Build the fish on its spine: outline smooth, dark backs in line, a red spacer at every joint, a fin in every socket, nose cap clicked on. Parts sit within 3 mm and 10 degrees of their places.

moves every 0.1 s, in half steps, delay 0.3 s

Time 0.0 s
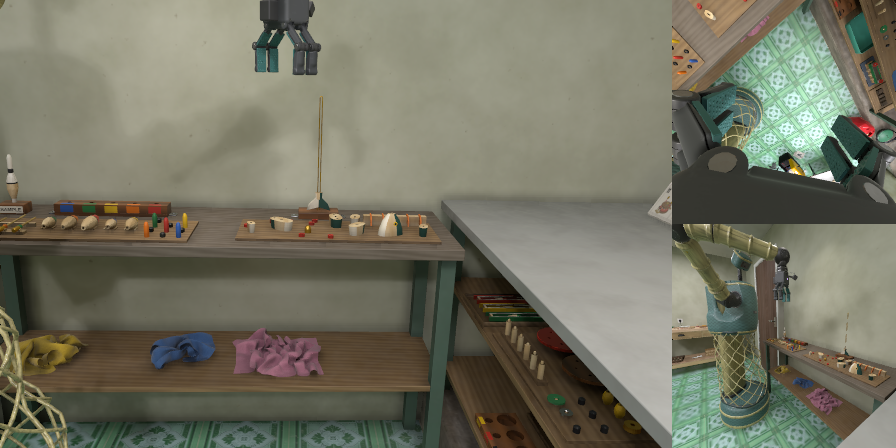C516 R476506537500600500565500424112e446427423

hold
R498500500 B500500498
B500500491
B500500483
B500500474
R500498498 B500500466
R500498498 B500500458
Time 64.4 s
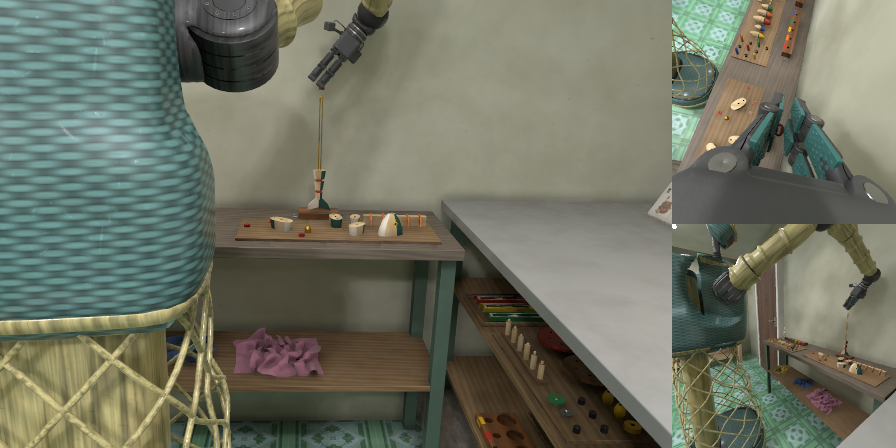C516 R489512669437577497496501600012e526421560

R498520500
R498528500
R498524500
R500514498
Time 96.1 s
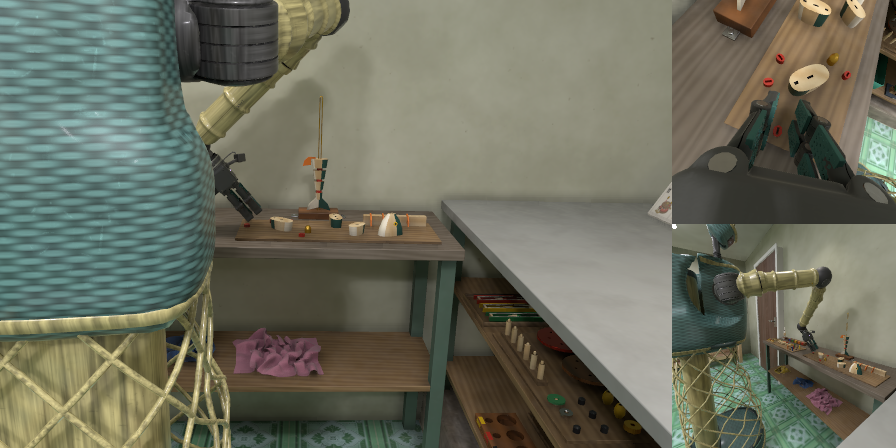C516 R446600630562578514521501402025e493472596

hold
R500498500500500500475
hold
hold
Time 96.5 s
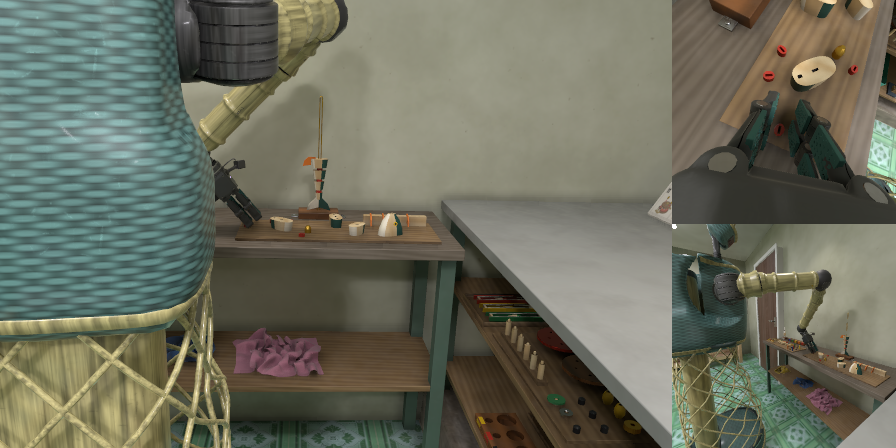C516 R446603630562577514521501402025e492475597

R500500498
hold
hold
R500500500
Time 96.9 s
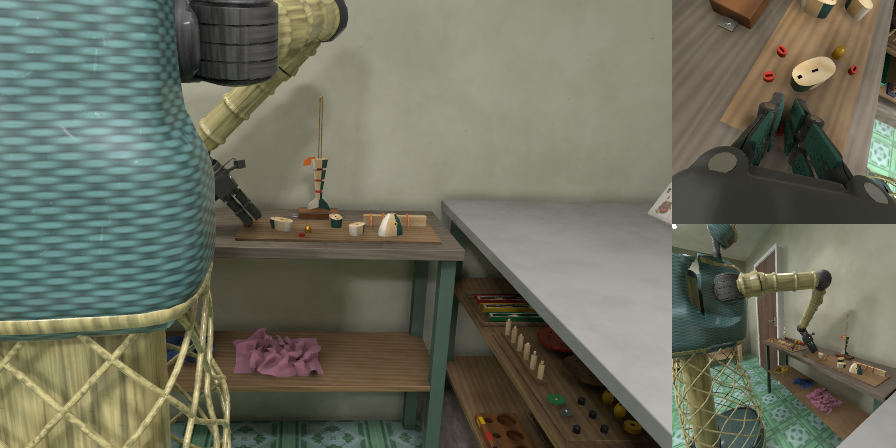C516 R446603630562577514521501402012e492475597

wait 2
R500480500
R502456502
R515434508
R530422514500502500500
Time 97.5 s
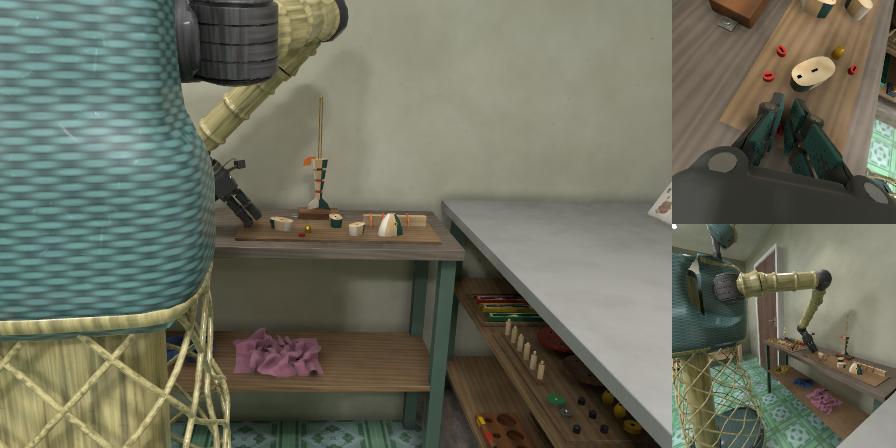C516 R446603630562577514521500402012e492475597

R543416521500504500500
R549414524500506500500e553448471
R549414524e555454469
R549414524500504498500
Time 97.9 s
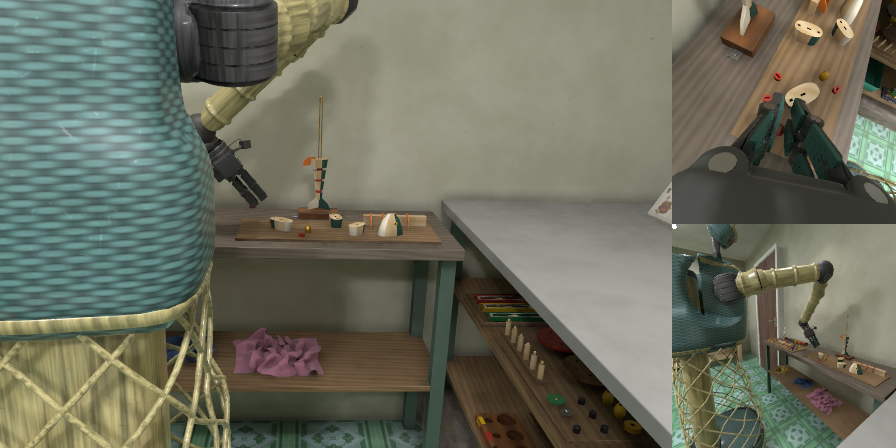C516 R450588632561578514521501402012e498465594

R549414524500506498500
R549412524
R550412526500504500500
R550414526500506500500
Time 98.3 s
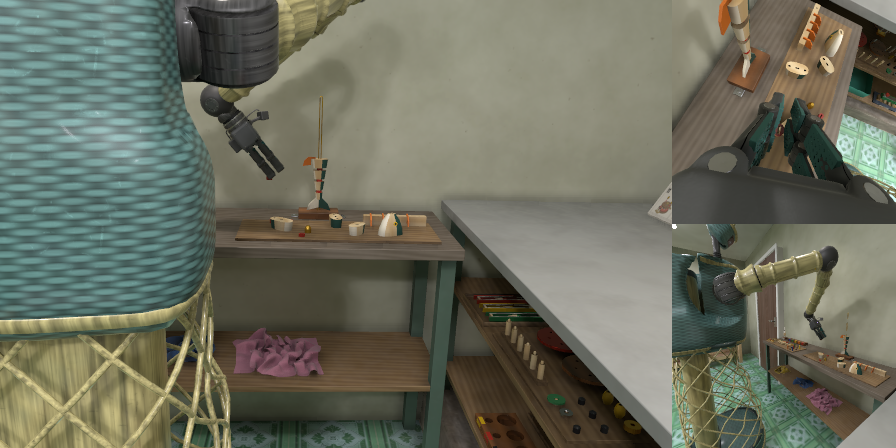C516 R462569638562578512517501402012e509454587

R549414524500506498500
R547414524500504498500
R547414524500504498500e532470466
R549414524500506498500
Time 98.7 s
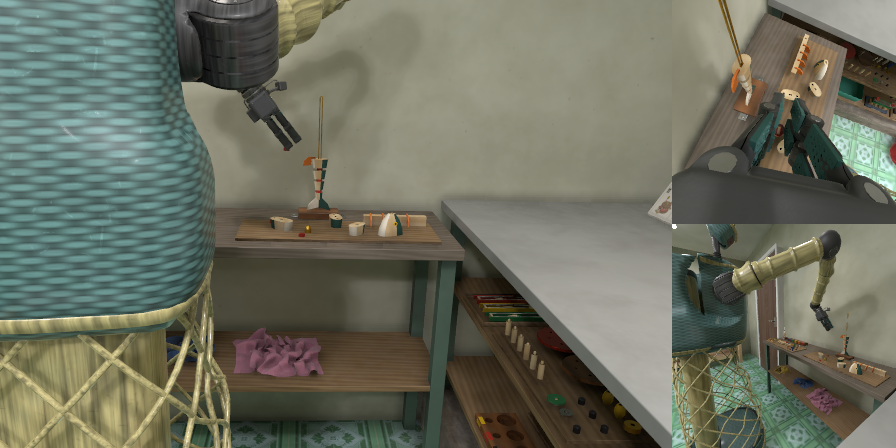C516 R473550643562578509514501401012e519444578

R549414524
R548414526500504500500
R545418535500506500500
R538428548502506498500
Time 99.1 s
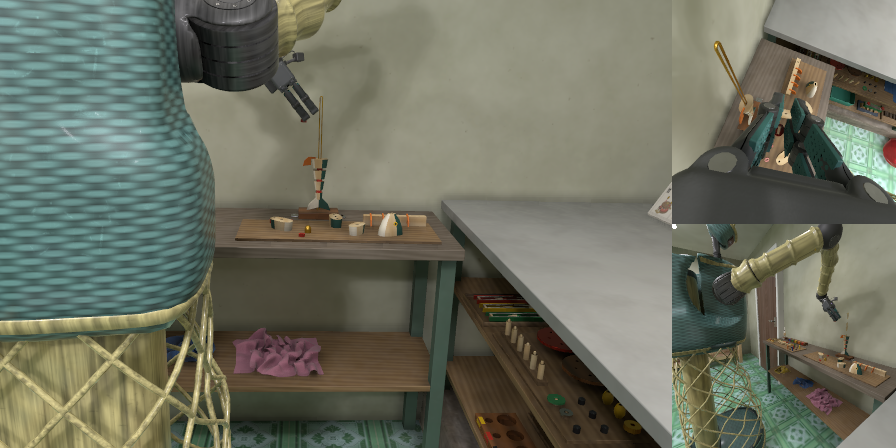C516 R484531649562578507510500401012e526436571

R524454564502504498500
R508476569500502498500
R499492557500502498500
R496500537
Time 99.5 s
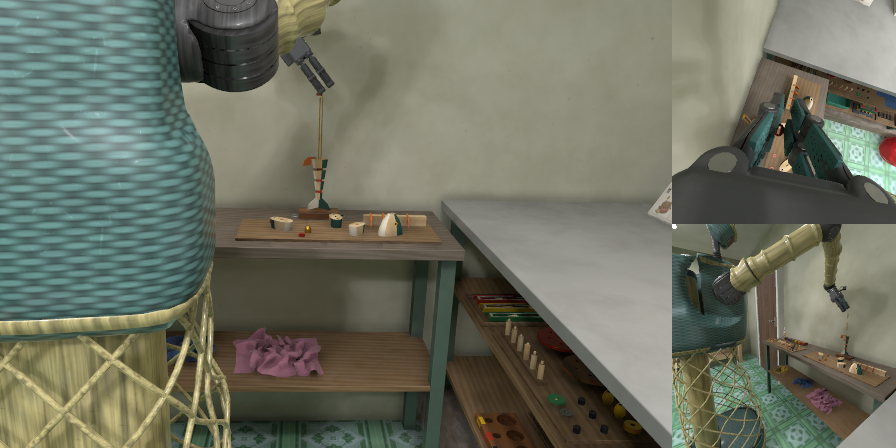C516 R493514658562578504506501400012e528431566

R498500516502500500500
hold
hold
hold
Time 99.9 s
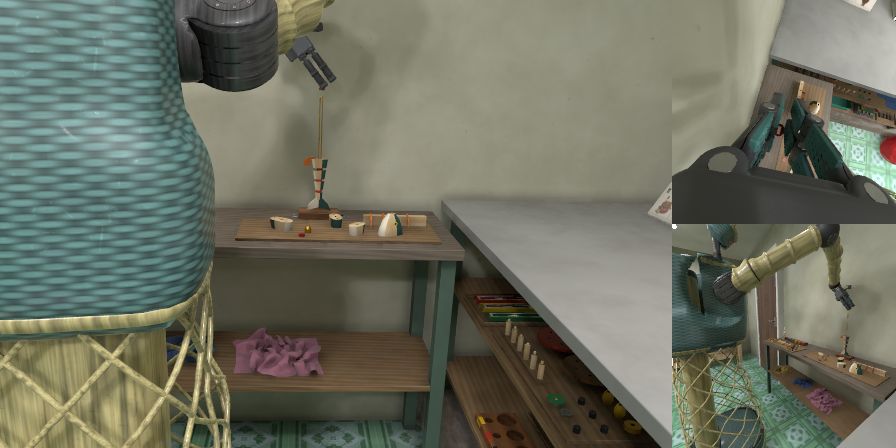C516 R494512669563578503504500400012e521433571

R496500500
hold
hold
R496500498
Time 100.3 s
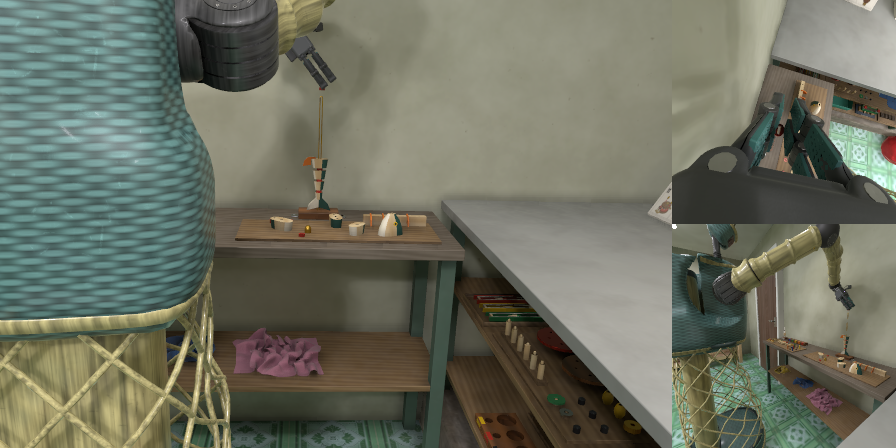C516 R494512669563578503505501400012e521433572

hold
hold
hold
R500512500
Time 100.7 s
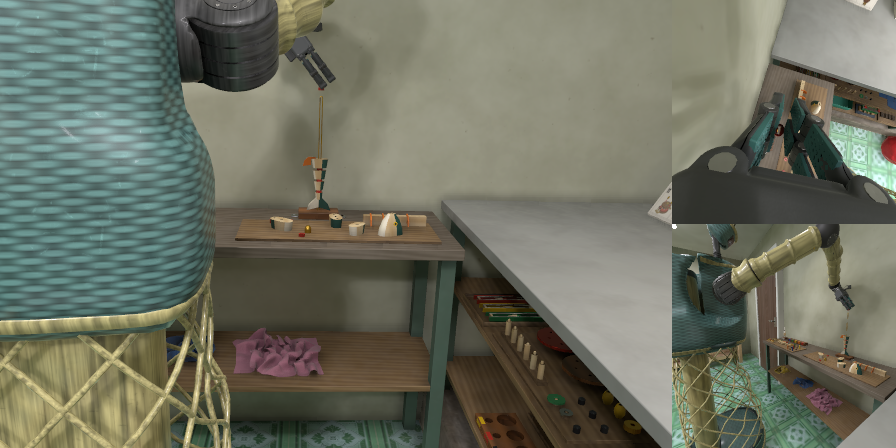C516 R493512669563578503505501400012e521433572

R500524500
R500526500
R500518500
R498508498502500500500
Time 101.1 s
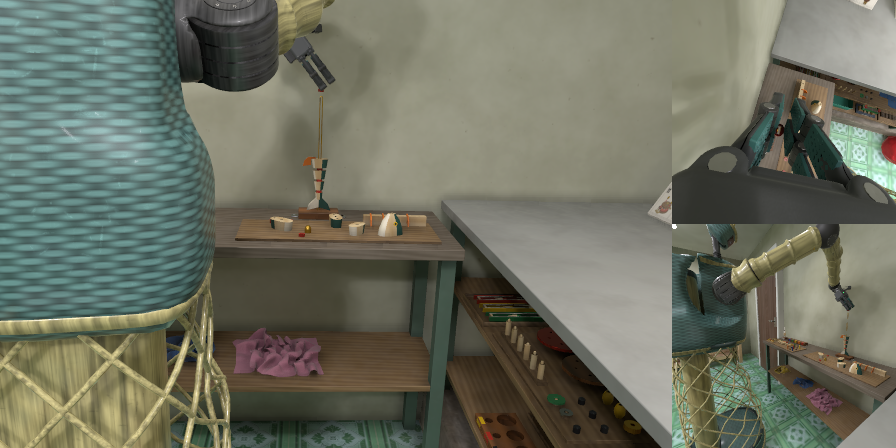C516 R493513669563578503505501400012e521433572

hold
hold
R498498500
R498502500
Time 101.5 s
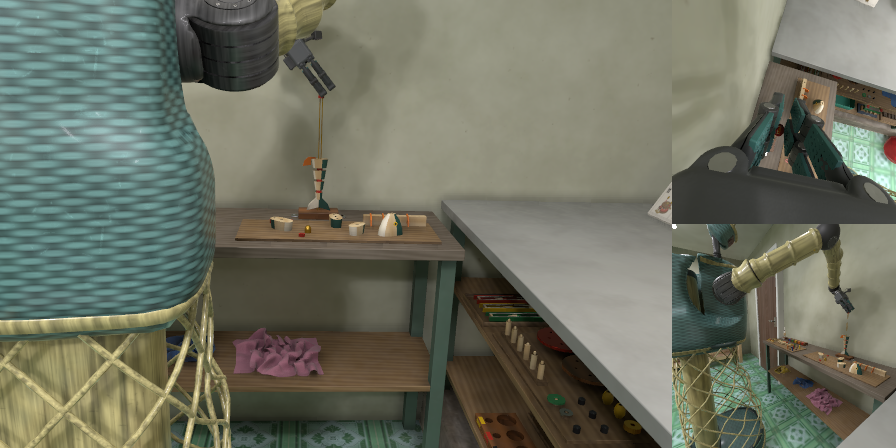C516 R493518669563578504504501400012e521435573

R500514500
R500532500e503520510
R500558500e504532516
R500580500
R500586500
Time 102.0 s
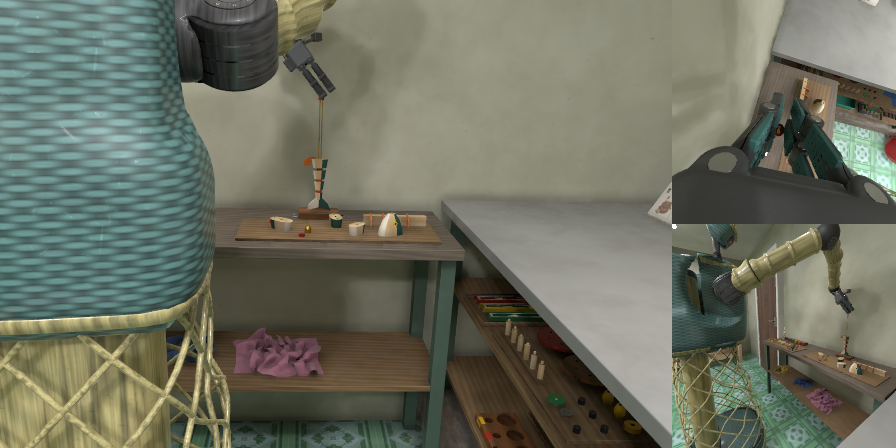C516 R493520669563578504504501400012e521436573

R498586500
R498588498
R498586498
R498578500
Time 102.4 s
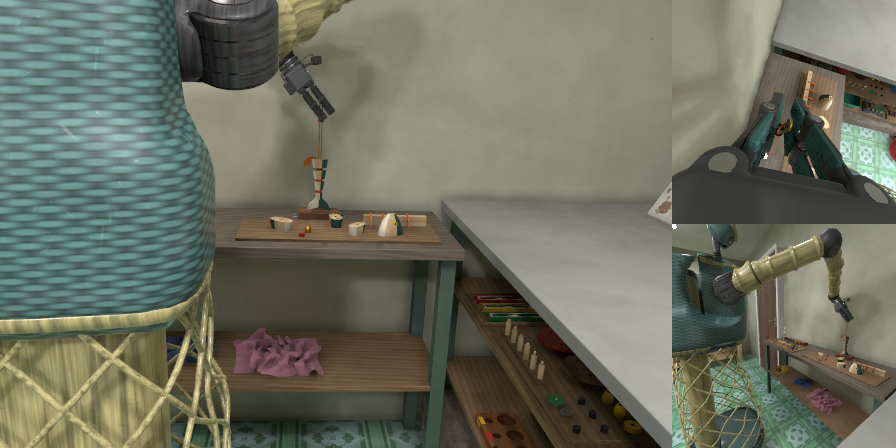C516 R494537669563578504504501400012e521443577

R498566500
R498546498
R500530498500500500513
R500514500
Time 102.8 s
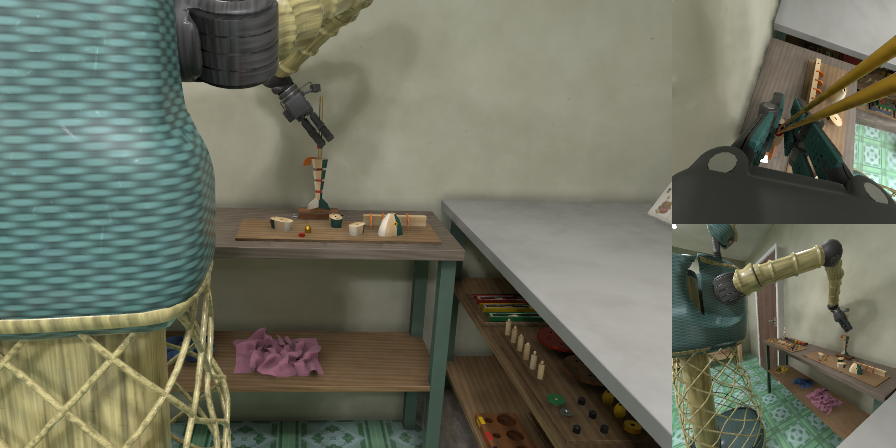C516 R493555669563578504504501400013e519452582

hold
hold
hold
hold
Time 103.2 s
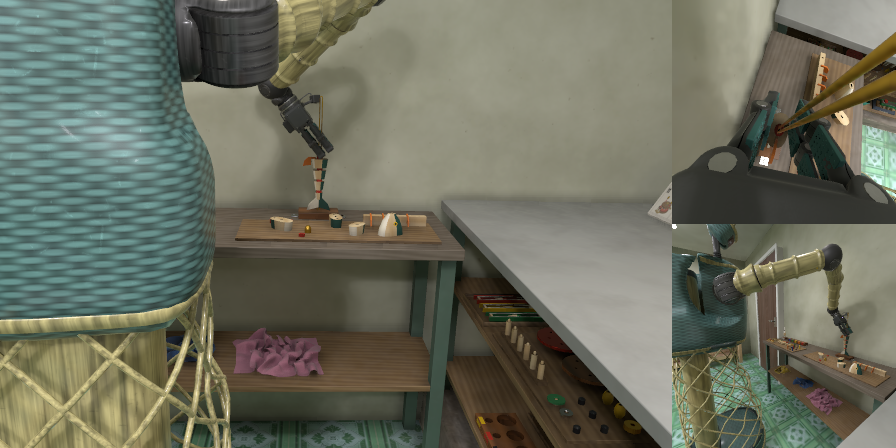C516 R493561669563577504504501400026e518456584

hold
hold
R500498498
R502498498
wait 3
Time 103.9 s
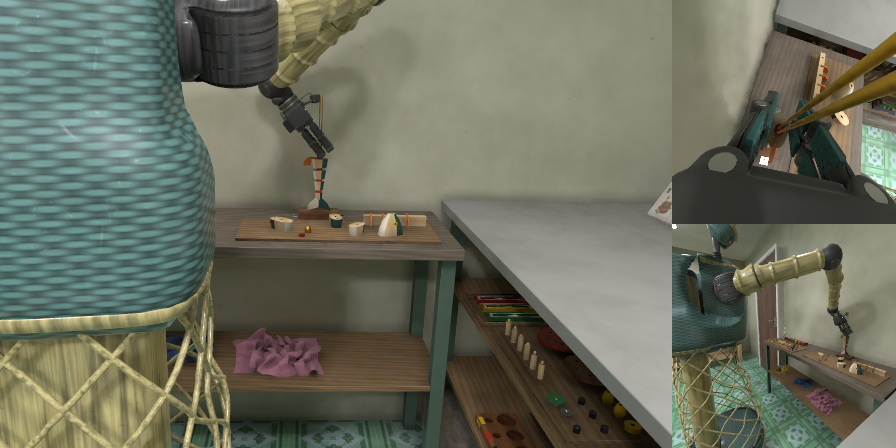C516 R493561669563578504505501400026e518456583

R478492499
R453486498
R429478493
R417478484500496500505
R437488465500490500500
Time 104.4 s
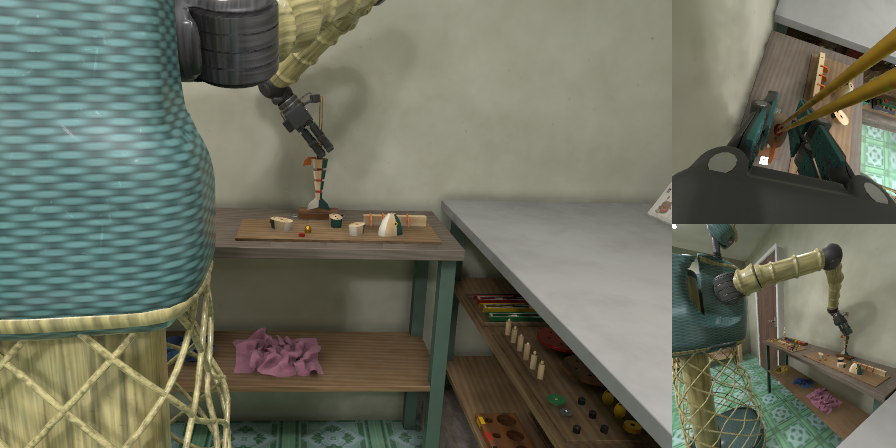C516 R492561669563578504504501400026e517455584

R473504445498482500508e524484483
R511518428498474502500e560486466
R536530419500468502505
R549538420500466500500
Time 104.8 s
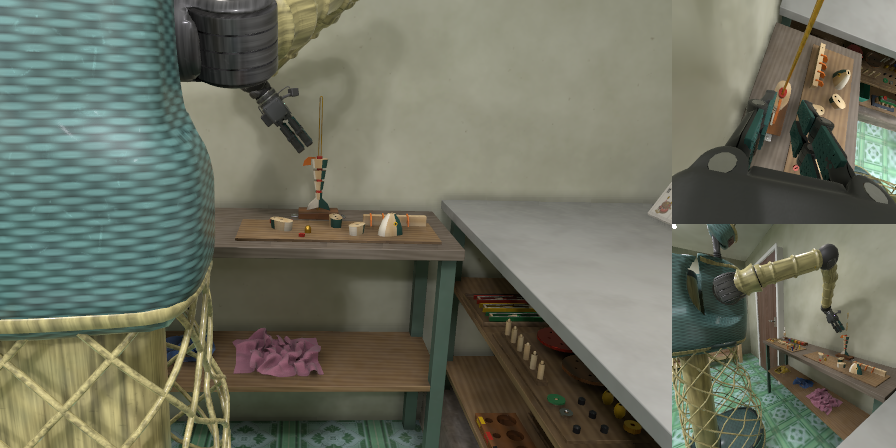C516 R477557665563577506508501400031e511452585

R553544423498466500500
R558550434498466500500
R570556443500468500500
R575560451500468500500e584528445
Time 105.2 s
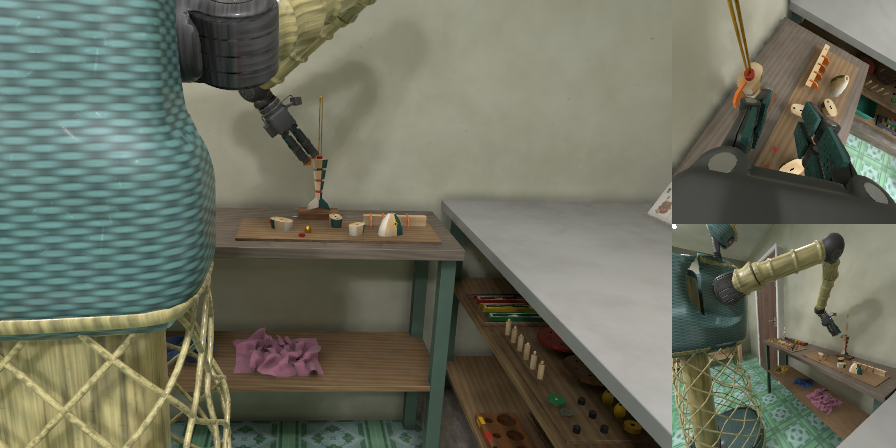C516 R483563648560578521531501405042e526449577

R573560457498468500500e586532441
R574560459500468500500
R572560461500468500500
R564554462500470500500
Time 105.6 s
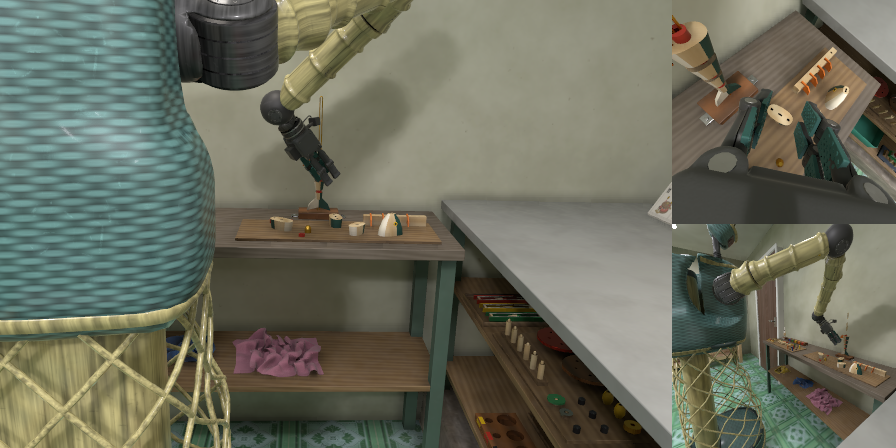C516 R498576635552578535555501416042e543452565

R554546467500476500500
R540532477500484500500
R525520487500490500500e529518470
R509508493500494500500
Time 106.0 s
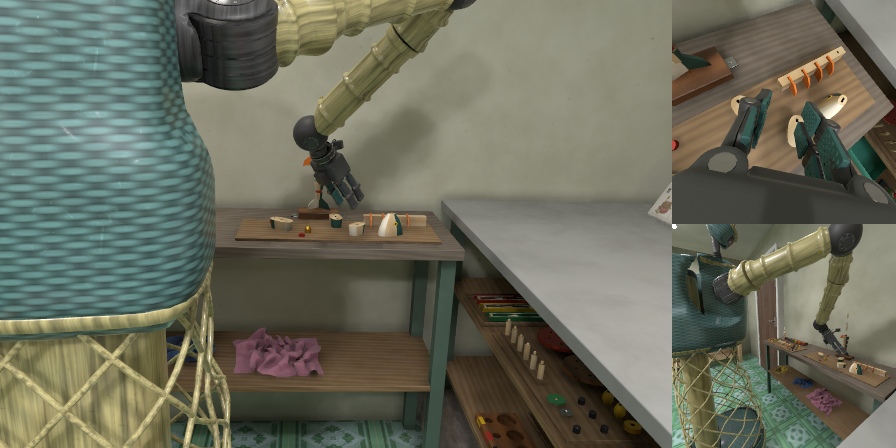C516 R513589627542578546573501432042e559459552

hold
hold
hold
hold
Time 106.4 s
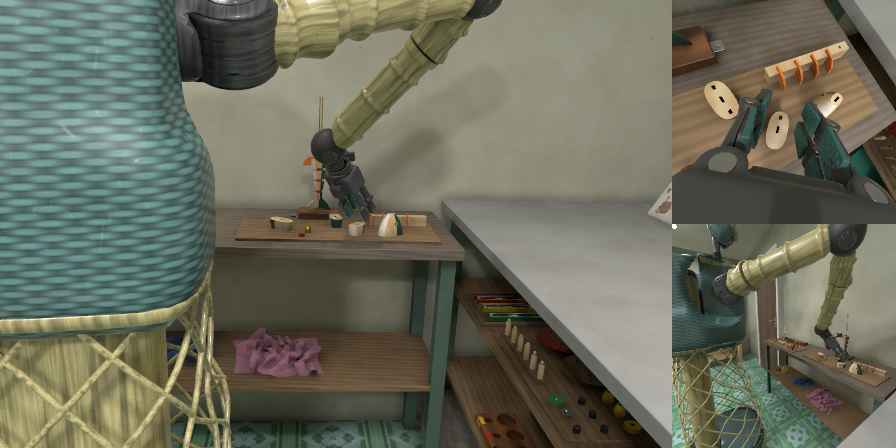C516 R519594623537578550579501439042e566463545

R500516500
R498532500
R498534500
R498526500
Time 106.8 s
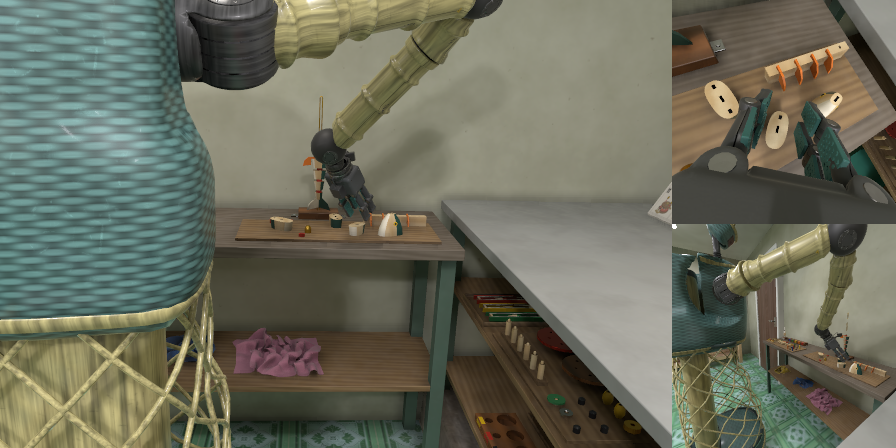C516 R519594623537578550579501439042e566463545

R500514498
hold
hold
R498500498500500500460
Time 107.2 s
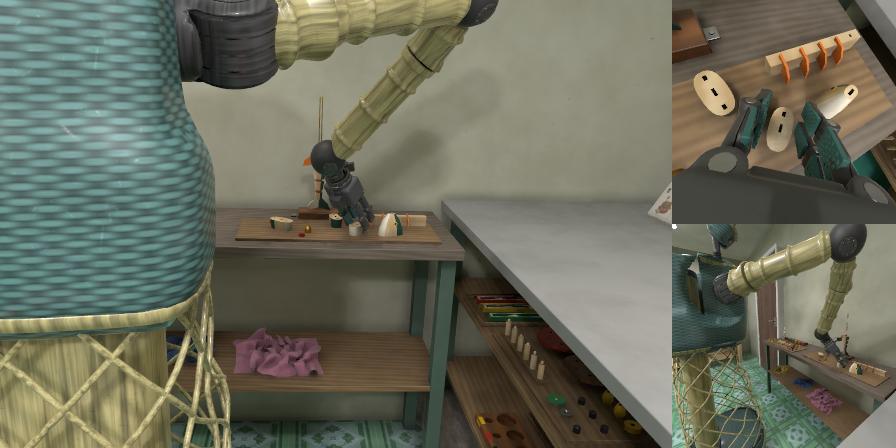C516 R519601623537578550579501439042e564466549

R498500498500500500460
R500498500500500498463
hold
hold
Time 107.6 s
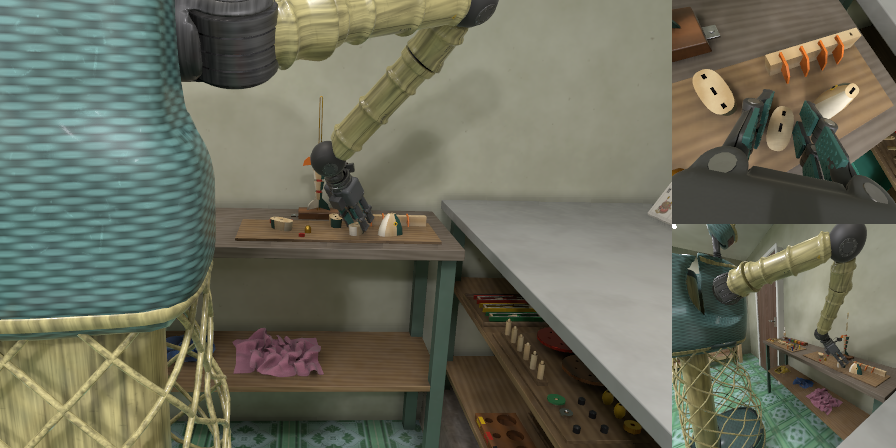C516 R519601623537578550579501439030e564467549

hold
R498478500
R496452502500502500500e509476479
R490428513500510500500e500464486
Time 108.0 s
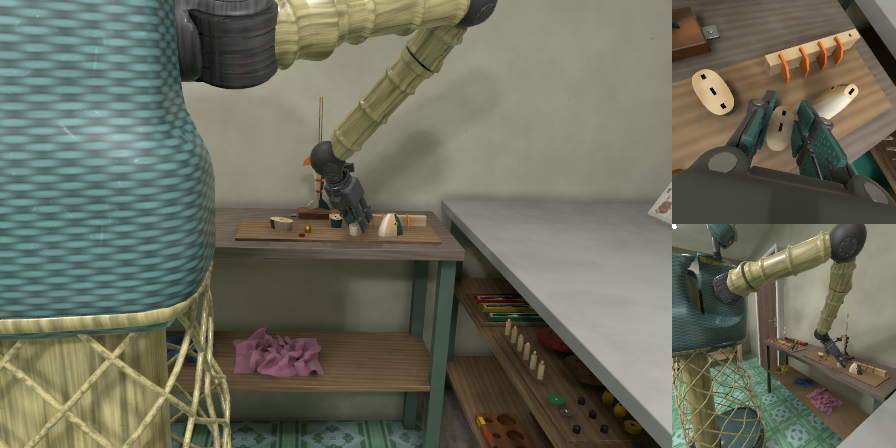C516 R519601623538578550579501439030e563467550

R481414525500518500500e484452502
R474406535500522500500e471444514
R471402542500524500500e462444521
R471402542500526498500e460446523
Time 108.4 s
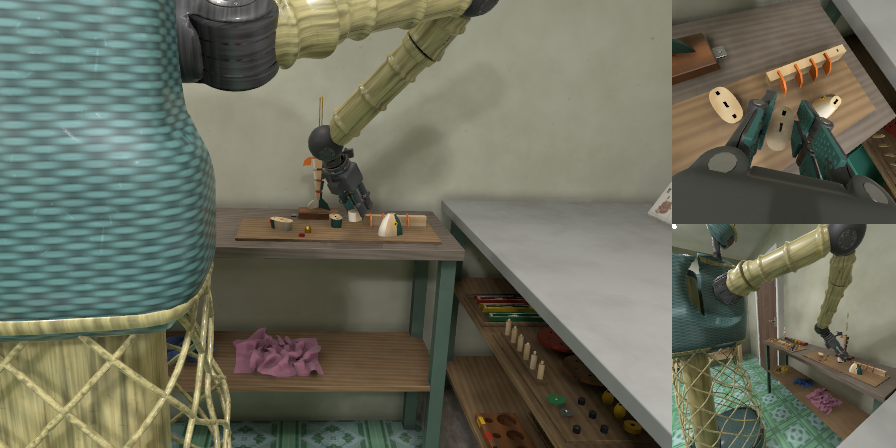C516 R518590625540578548576501435030e564462547

R471402540500526498500e459450523
R471404540500526500500e456450521
R471404540500526500500e456452519
R471402542500526500500e456454519
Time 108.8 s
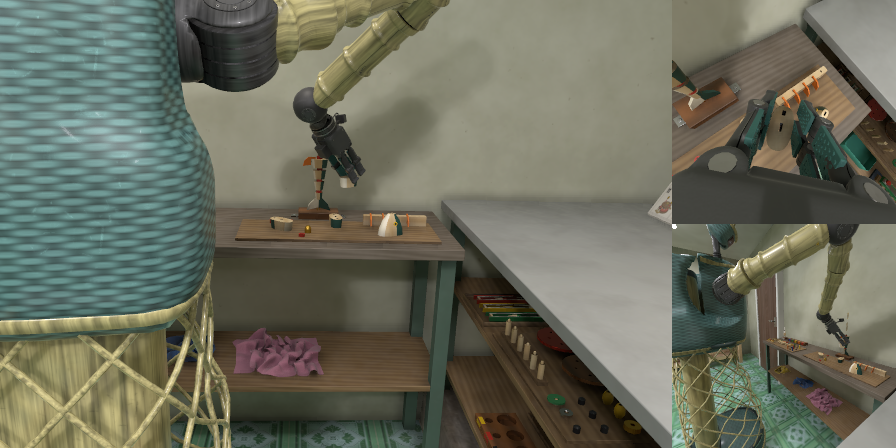C516 R512568634548578540563501422030e557450550

R471402542500526500500e454458520
R471404540500524498500e452458520
R471406540500524498500e452462520
R471404540500526500500
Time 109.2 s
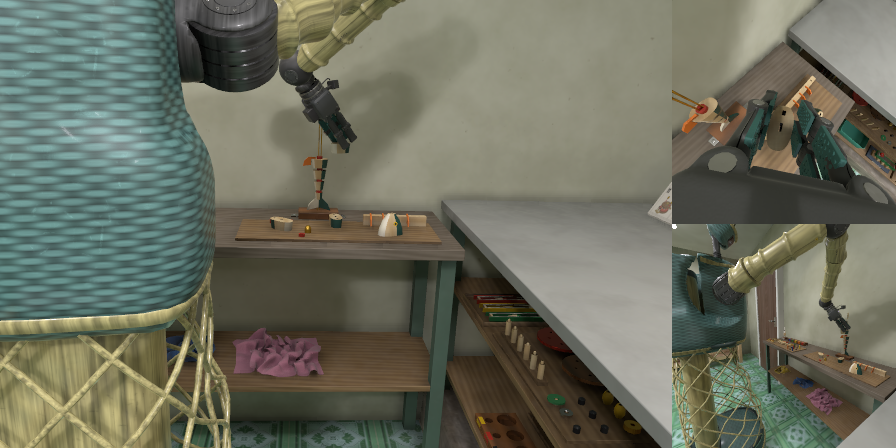C516 R506547643555578530546501411030e548439554

R471406540500526500500
R472408548500524498500
R472412554500524498500
R477428557502524500500
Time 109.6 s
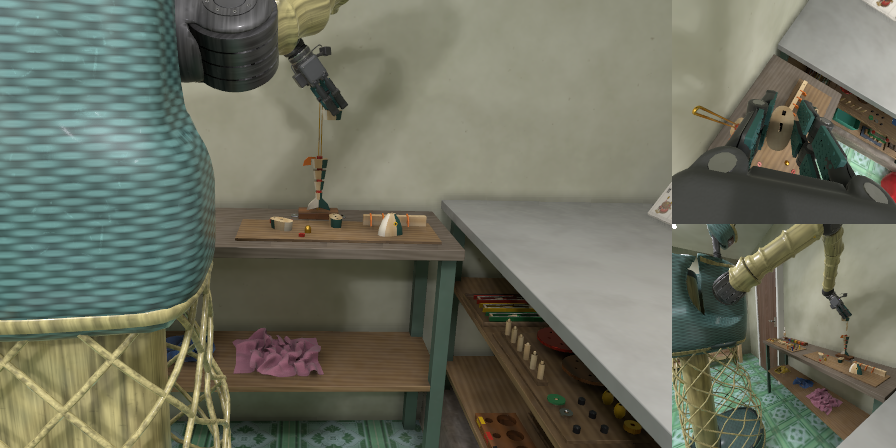C516 R501529650559578520531501405030e538431558

R481444557502520500500
R487462544500514498500
R491478529500508498500
R495488513
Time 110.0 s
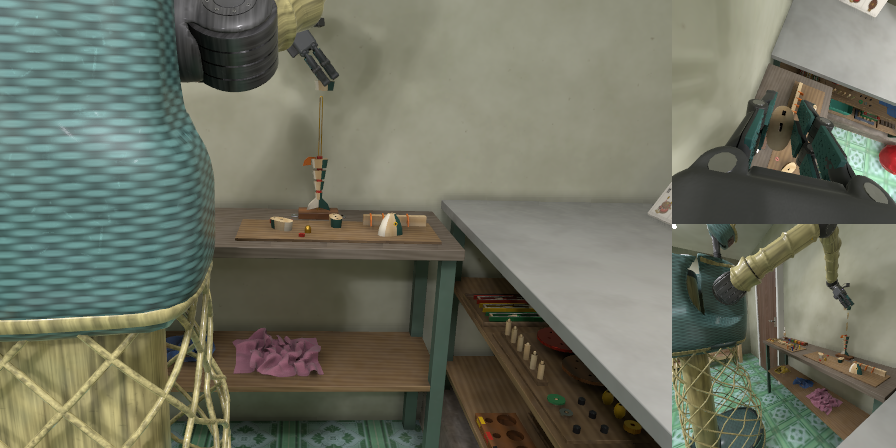C516 R495508664562578507510501401030e524425565

R498496502502500500500
hold
R500500498
R500502500
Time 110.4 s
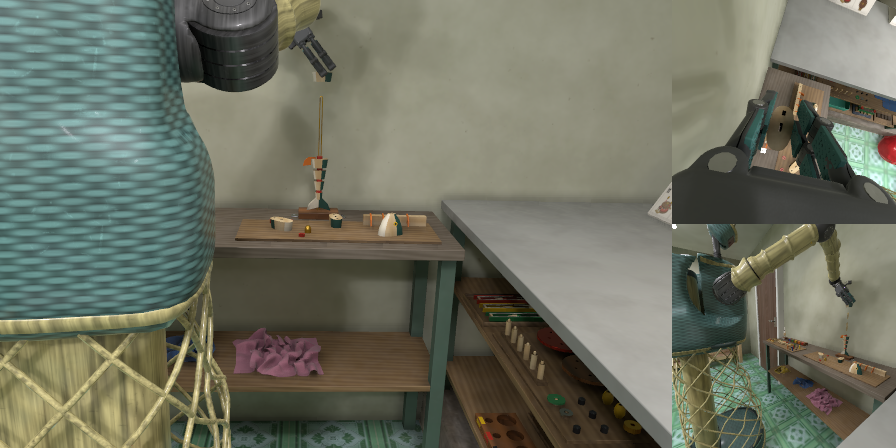C516 R493504669563578503505500400030e517425569

R498512500
R498522498
R498532498
R498536500500498502500
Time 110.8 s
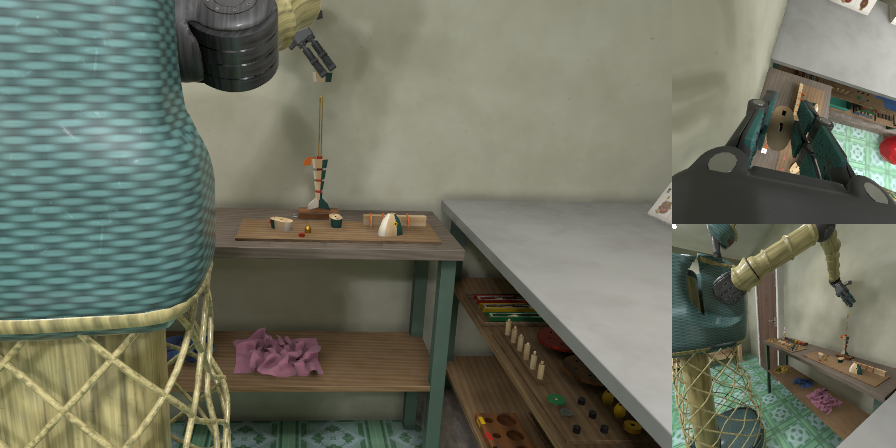C516 R493505669563578504505501400030e517425569

R498530500
R500522498
R500518498
R498514500
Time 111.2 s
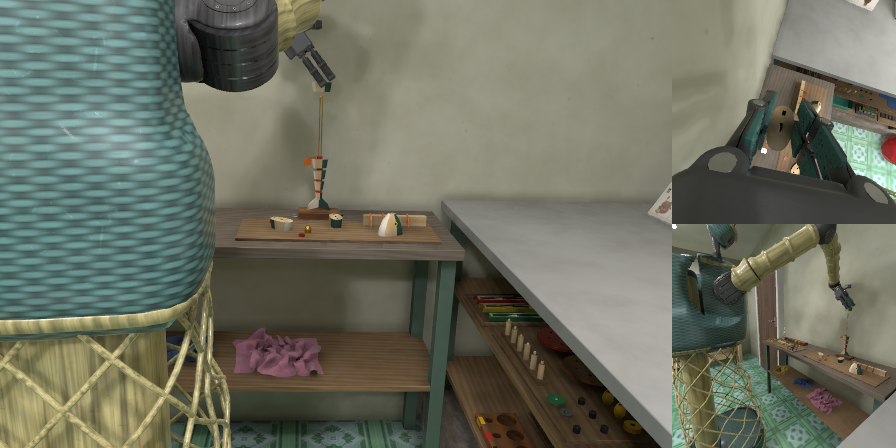C516 R493512669562578504505501400030e517428571

R498508500
hold
hold
hold
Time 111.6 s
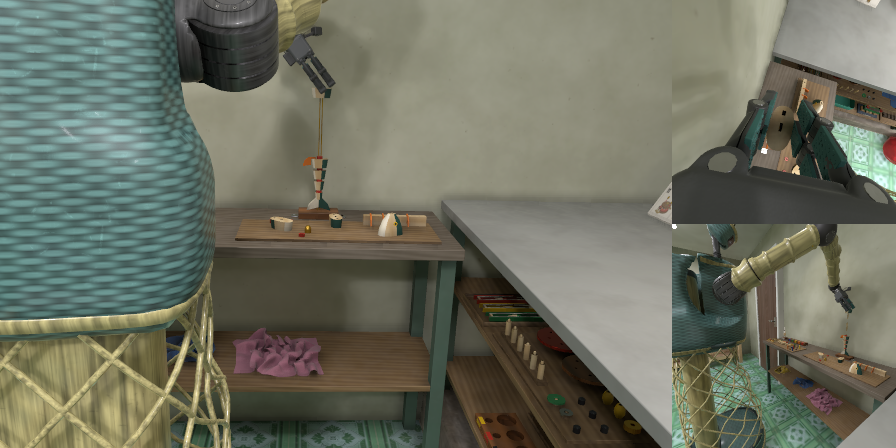C516 R493515669562578504506501400030e518430572

R500518500
R500540500
R500562500
R498574500
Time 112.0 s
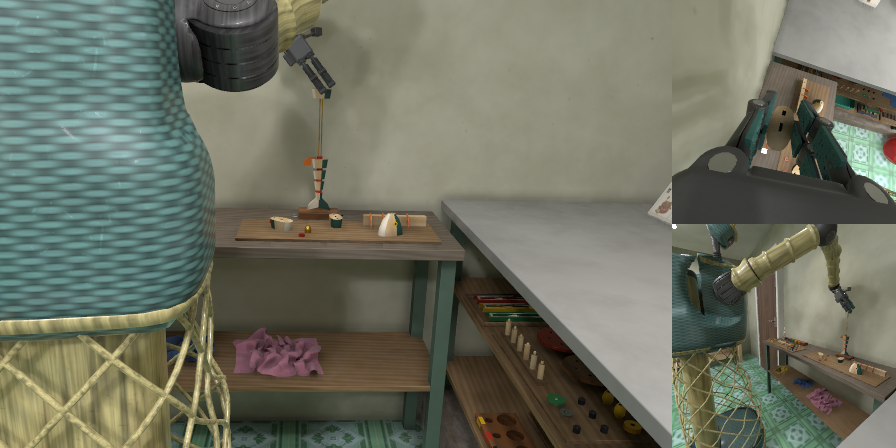C516 R493516669562578504506501400030e518430572

R500582498
R500582500502500500500
R498582500
R498580498500500500500
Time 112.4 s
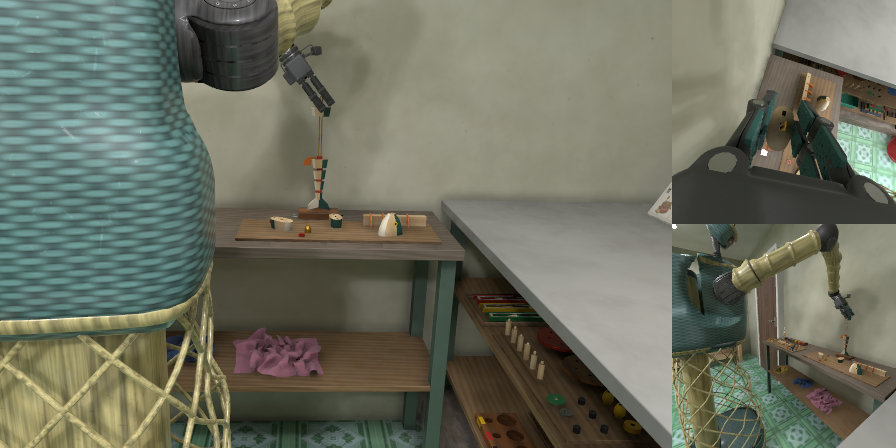C516 R493530669562578504505501400030e517435575

R498572500e500542518
R500560500
R500542498
R498524498500500500513
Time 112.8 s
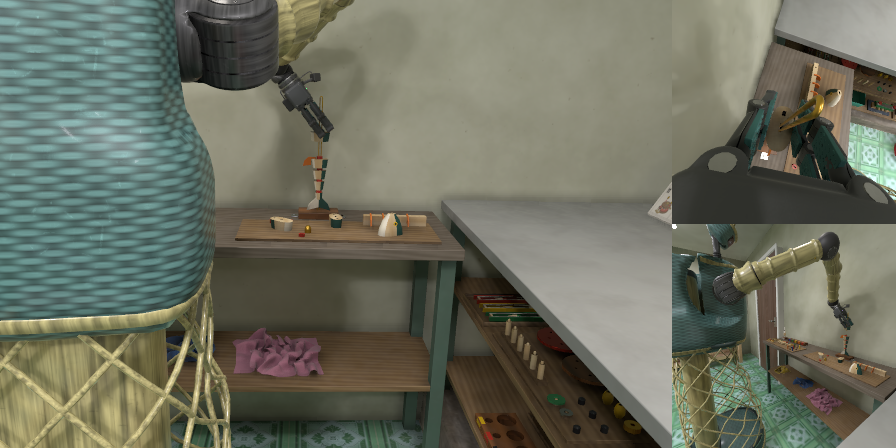C516 R493549669562578504505501400030e516443580

R498510498
hold
hold
hold
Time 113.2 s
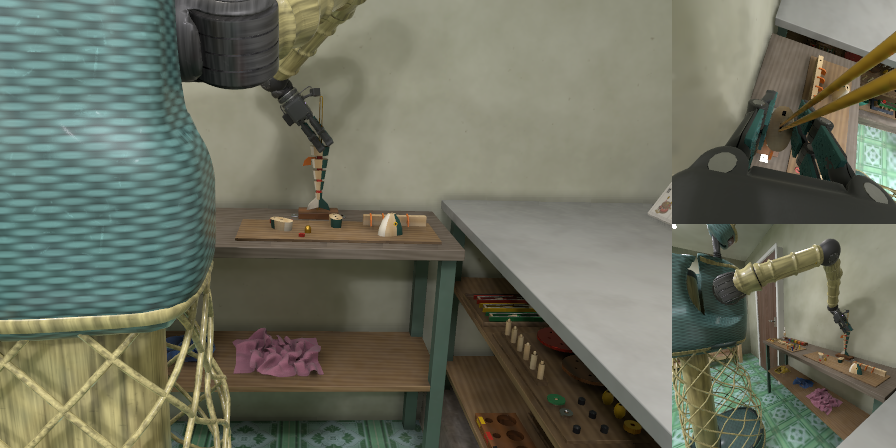C516 R493557669563578504505501400029e515450583

hold
hold
hold
R480494498
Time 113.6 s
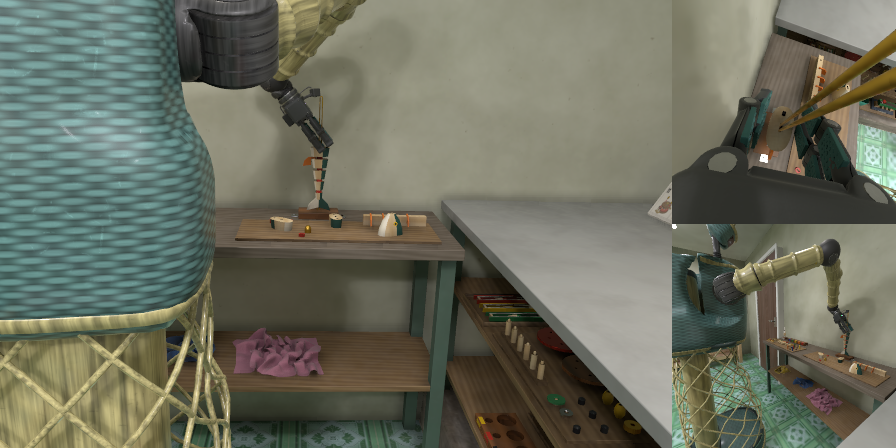C516 R493557669562578504505501400043e515450583

R455486497
R431478492500498500500
R420476486500494500493
R442482471500484500500
R475490459500476500487
